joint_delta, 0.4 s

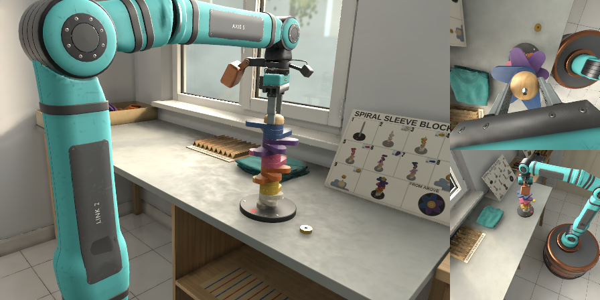R joints -2 -7 99 0 88 -113, 580 14 282, 0 0 -100, -91 -41 0, 54. Base. Camera -186 -596 467, 66 70 -28, 73 -68 3

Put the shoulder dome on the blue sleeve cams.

R500500501500499500523 B500500500
